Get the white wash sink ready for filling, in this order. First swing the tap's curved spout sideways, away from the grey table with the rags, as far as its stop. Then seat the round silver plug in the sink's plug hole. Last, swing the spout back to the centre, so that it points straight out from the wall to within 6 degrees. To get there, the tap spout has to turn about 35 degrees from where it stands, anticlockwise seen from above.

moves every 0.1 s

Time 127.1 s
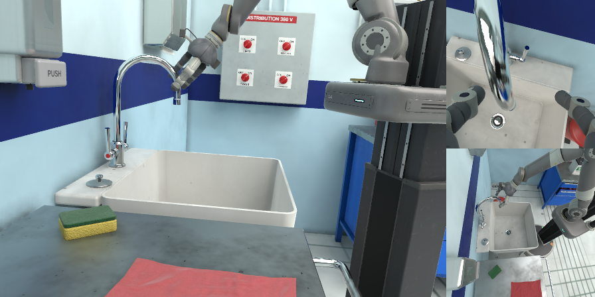C512 R460512543439579489483500599099t500438676i530624657m500560678r470624657e564389514

R500497517501500500500t500512500m500488500e501502508
R495498525m500488500
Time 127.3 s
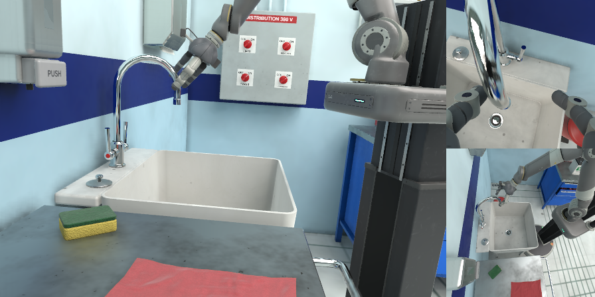C512 R460511546439579490483500599086t500444676i530624657m500553678r470624657e564390515

R490499529500499500500t500501500m500488500
R486499529500498500500i500498502m500494500r500498502
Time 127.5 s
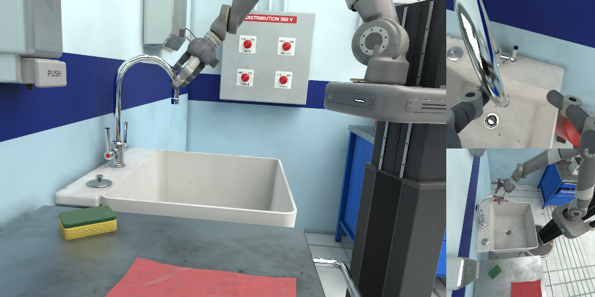C512 R457511552439579489482500598077t500446676i530624657m500546678r470624657e562392518

R484499528500497500500t500508499i500494505m500484497r500494505
R482500526t500519498i500493506m500473493r500493506
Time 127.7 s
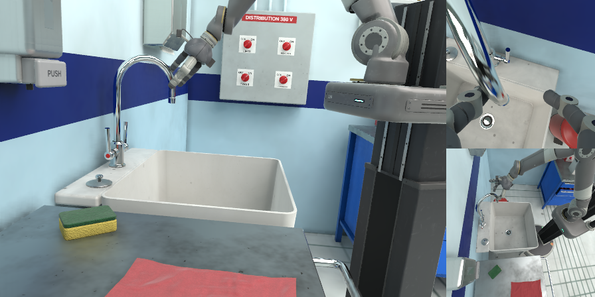C512 R454511558440579488480500598072t500445676i530622659m500540677r470622659e558395522

R483500525500499501500t500521497i500492506m500472492r500492506
R486499520500499501500t500525495i500492506m500476493r500492506
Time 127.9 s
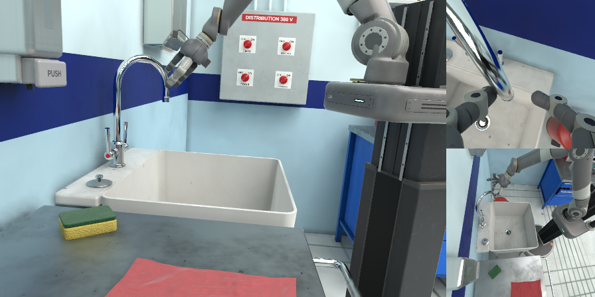C512 R450511564440579487479500598040t500458675i530618663m500520672r470618663e555398525

R489499514500499500500t500499501i500507494m500521506r500507494
R491500509m500527508
